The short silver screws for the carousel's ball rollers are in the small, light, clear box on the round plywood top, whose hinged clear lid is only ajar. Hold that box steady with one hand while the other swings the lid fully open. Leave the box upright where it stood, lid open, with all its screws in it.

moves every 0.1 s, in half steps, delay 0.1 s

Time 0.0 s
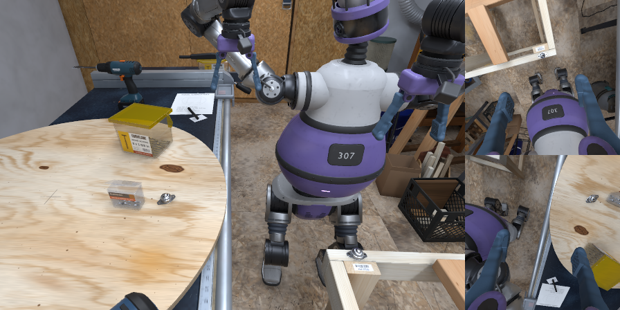C535 R503565418500600500400500504100e474530490 L588572365500600500400500505100e660530397

hold
R496502499499502502500
R489506494497506503500e491508496
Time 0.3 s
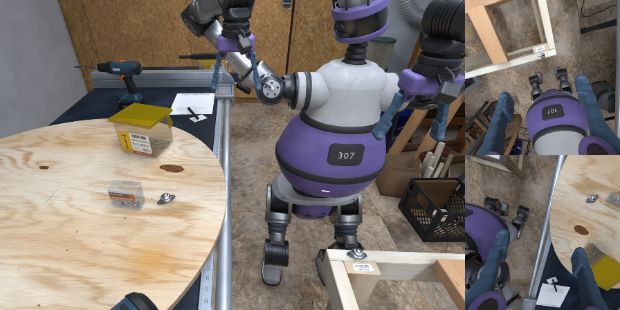C535 R502566418500600500400500505100e474530490 L588572365500600500400500504100e660530397

R480514486493514508500e481518493
R467524479491522512500e482518495
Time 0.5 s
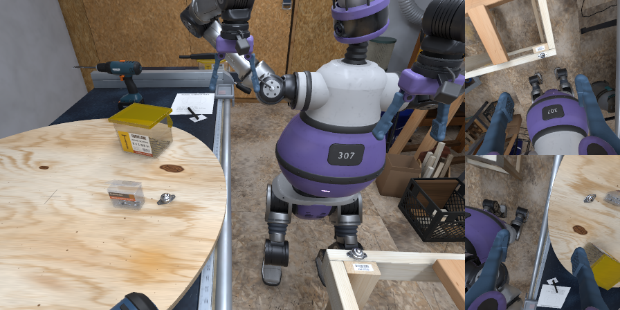C535 R501566417498600498400498508100e473531490 L588572365500600500400500504100e660530397

R459528474488528515500e495508502
R455528472487528517500e502500505
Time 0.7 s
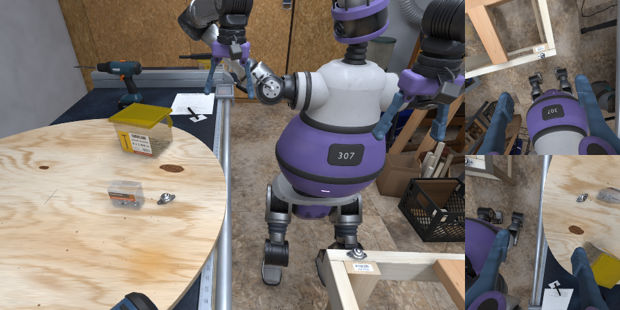C535 R497569414493600495402494518100e471533489 L588572365500600500400500504100e660530397

R454528474487528517500e507494505
R456528475487530517500
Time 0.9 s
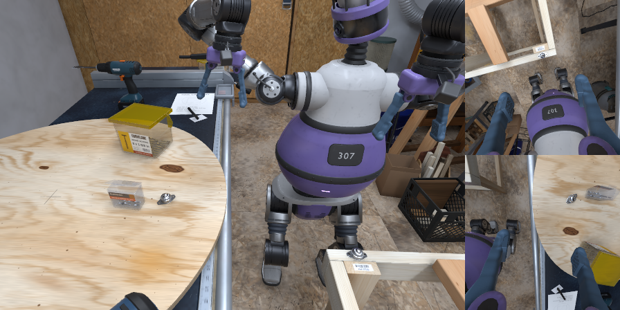C535 R491573410484598491406488532100e472533489 L588572365500600500400500504100e660530397

R455528472485530516500
R455528472485530516500e500496494
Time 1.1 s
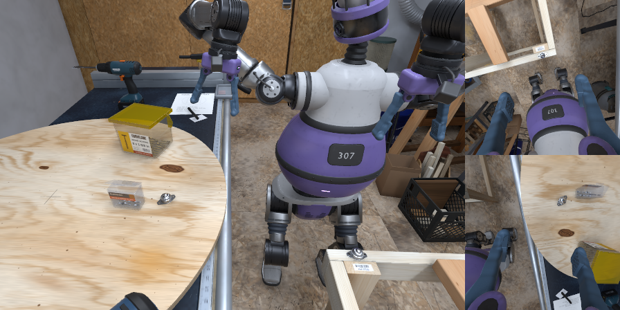C535 R487576408479597489410485540100e472532490 L588572365500600500400500505100e660530397

R454530474487530517500e487508484
R456530475487528517500e488506481
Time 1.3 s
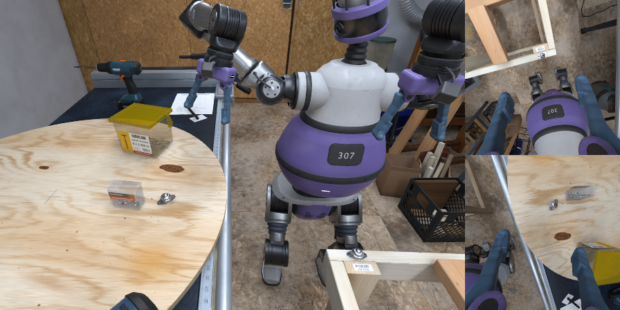C535 R482579405472595487416482552100e472532489 L588572365500600500400500505100e660530397

R455528472487528518500e501492481
R457528473487530518500
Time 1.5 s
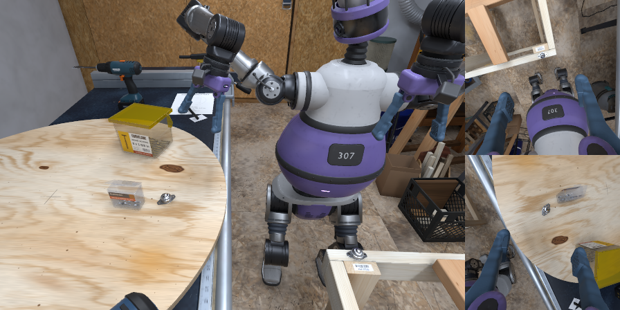C535 R477582402464592486424480561100e471533486 L588572365500600500400500504100e660530397

R456528475487530517500
R454528474485528516500e490502470
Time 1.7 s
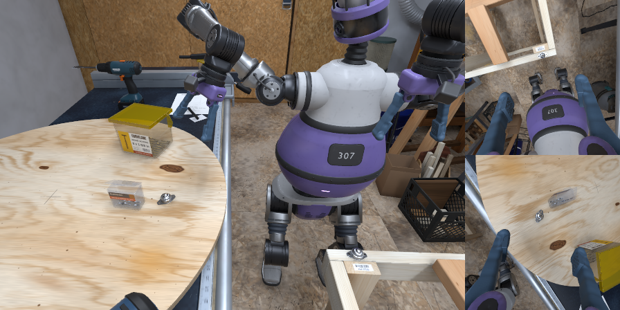C535 R472586399456589486433478571100e472531484 L588572365500600500400500504100e660530397

R454528476485528516500e481512465
R455530477487530517500e492500460
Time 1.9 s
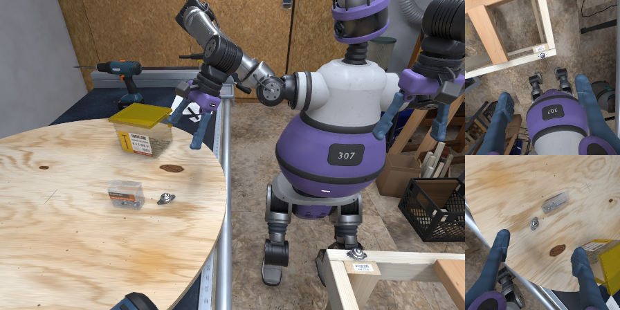C535 R467589396450585486442479579100e471530480 L588572365500600500400500504100e660530397

R456528475487530517500
R458528475487528517500
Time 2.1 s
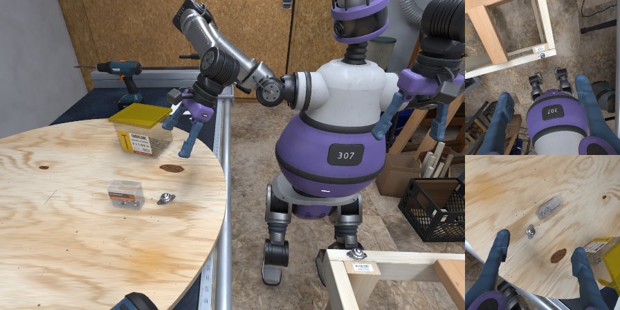C535 R462592393443581489454479586100e470531476 L588572365500600500400500504100e660530397

R457528477485528516500
R455530477485528516500
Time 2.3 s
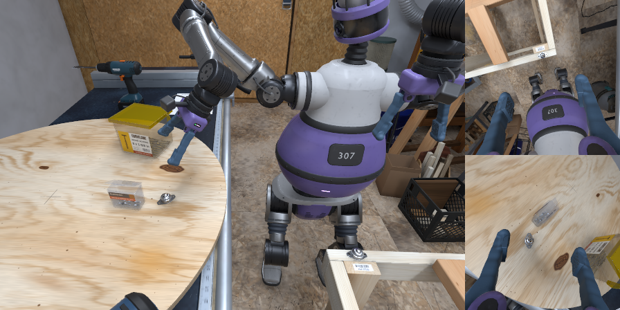C535 R457595391437577492465481592100e470529470 L588572365500600500400500504100e660530397

R457532477487530517500
R458532480487530517500
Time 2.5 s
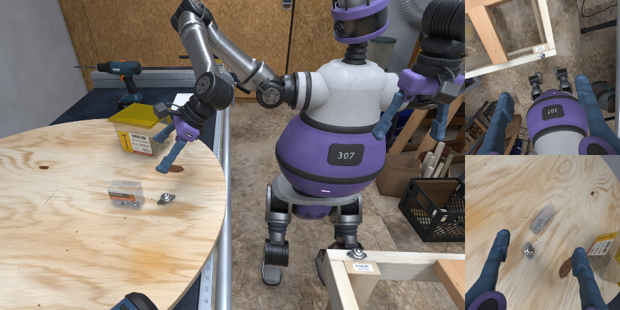C535 R452599388432573495476484596100e471529465 L588572365500600500400500504100e660530397

R458532482487528518500
R457534484487528517500
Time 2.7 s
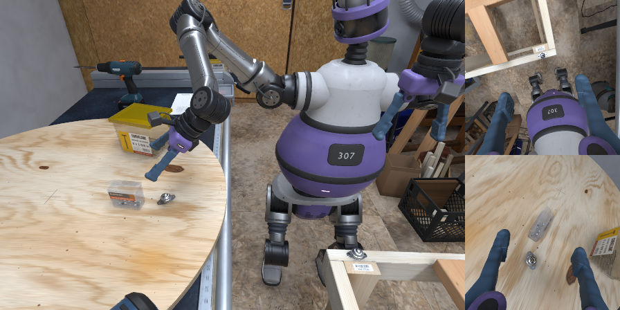C535 R446603385426567501492489599100e471530454 L588572365500600500400500504100e660530397

R460536487487528517500e493524446
R465538491487526517500e481538454
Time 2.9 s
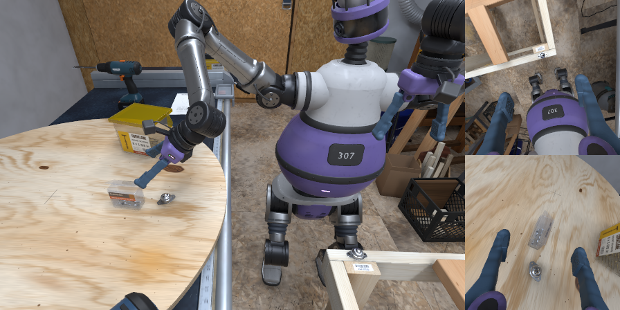C535 R441607384422562507504493600100e471532448 L588572365500600500400500504100e660530397

R474534496489520511500e482536468
R483524500493514508500e491520477
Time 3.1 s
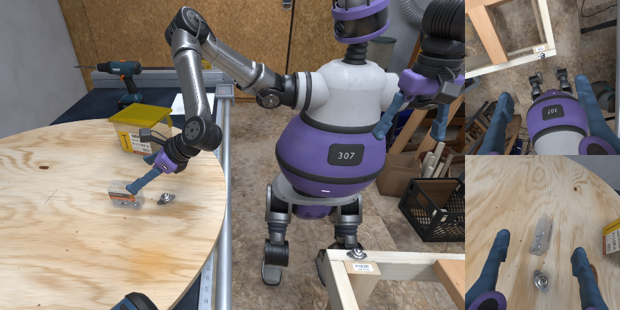C535 R438611383420559511512498599100e469536444 L588572364500600500400500505100e660530397

R491512501496508505500
hold
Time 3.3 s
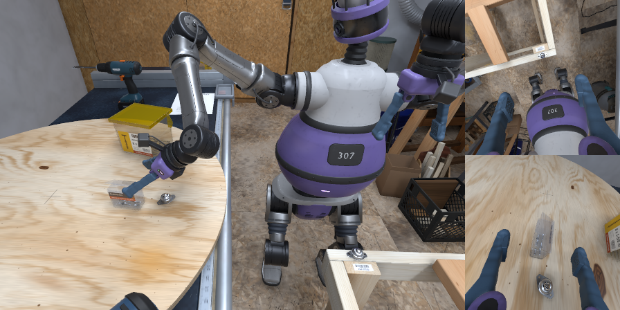C535 R437613383419557513516500599100e468537442 L588572365500600500400500505100e660530397

hold
R499502502
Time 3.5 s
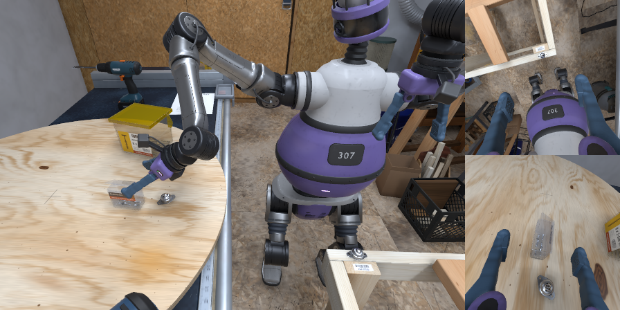C535 R437613383419557513516500599100e468537442 L588572365500600500400500504100e660530397

R495508502
R490518503
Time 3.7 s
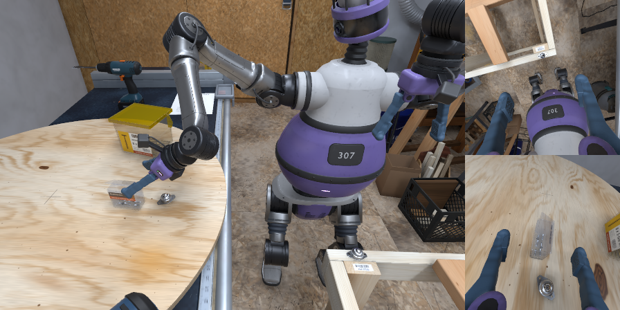C535 R437614384419557513516500599100e468538442 L588572365500600500400500504100e660530397

R481534504
R474546507500500500490
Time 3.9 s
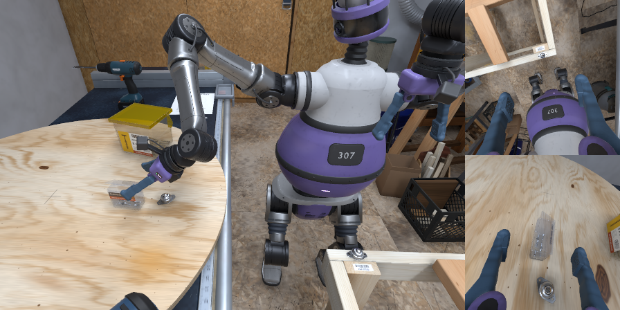C535 R435616384419557513516500599100e468538442 L588572365500600500400500504100e660530397

R471550508
R474546507500500500483
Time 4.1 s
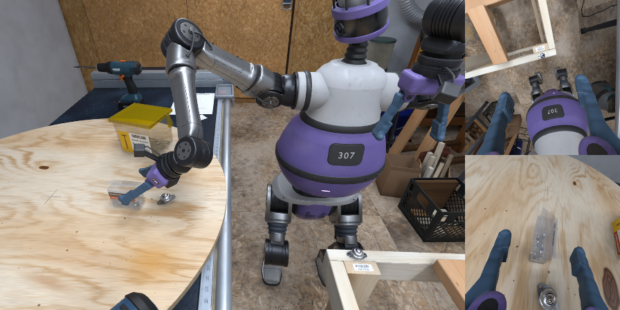C535 R432621385419557513516500599090e466541441 L588572365500600500400500504100e660530397

R481538506
R485530505498500499490
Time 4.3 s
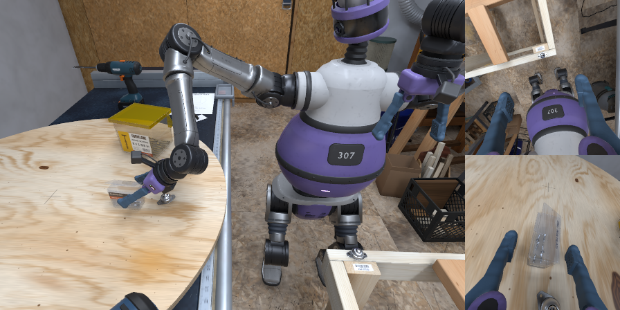C535 R430626385419557514516499599080e465543440 L588572365500600500400500504100e660530397

R489520502
R493512502
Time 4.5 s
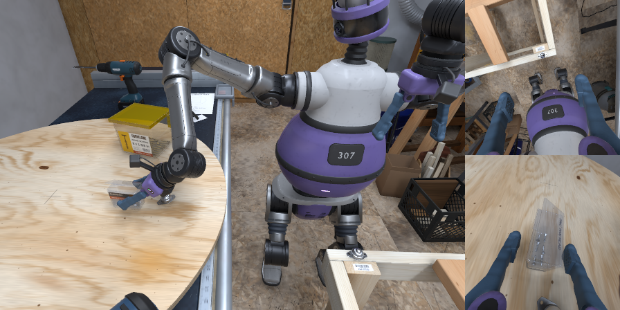C535 R428630386419558513516500599070e464546439 L588572365500600500400500504100e660530397

R497506501
hold
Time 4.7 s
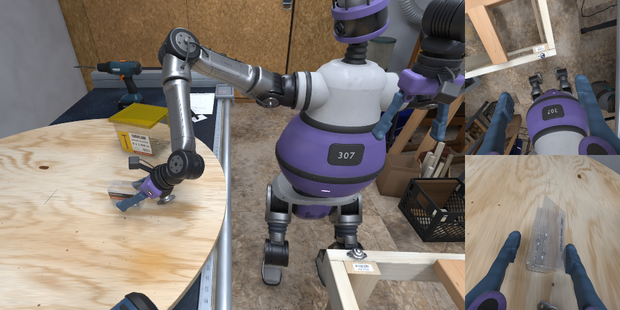C535 R427630386419558513516500599070e464546439 L588572365500600500400500504100e660530397

hold
R500500500500500500460
R500500500500500500460
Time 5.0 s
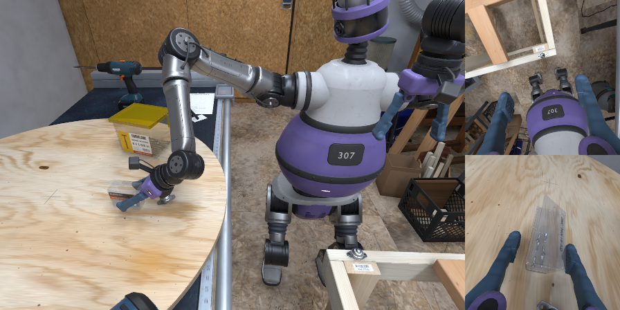C535 R427630386419558513516500599070e464546439 L588572365500600500400500504100e660530397

R500498500500500500460
hold
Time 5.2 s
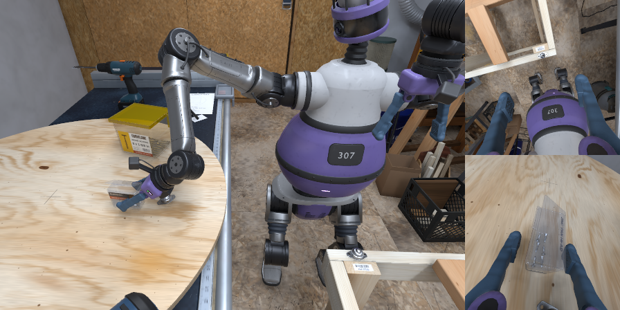C535 R427630386419558513516500599051e464546439 L588572365500600500400500504100e660530397

R500500500500500500460
R500500500500500500490
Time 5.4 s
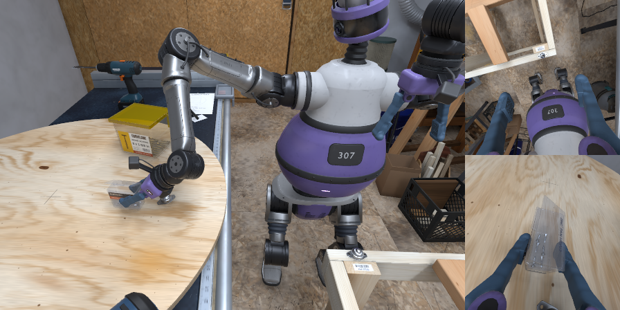C535 R427630386419558513516500599039e464546439 L588572365500600500400500504100e660530397

R500500500500500500490
R500492500500500500490
